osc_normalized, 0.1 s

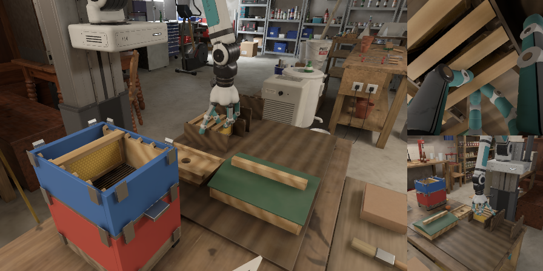R 511 39 87, -2 9 -100, 99 -10 -3, 18, tips 0 -18 145, 98 -32 141, 9 14 146, -9 13 146, -97 -31 141. Base. Camera 814 -729 467, -40 79 -47, 89 45 1

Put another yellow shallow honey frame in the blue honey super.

[0.002, -0.001, 0.074, 0.000, 0.000, 0.000, 0.96, 0.000, 0.000, 0.000, 0.000, 0.000, 0.000, 0.000, 0.000, 0.000, 0.000, 0.000, 0.000, 0.012, 0.004, 0.008, 0.000, 0.000, 0.000]
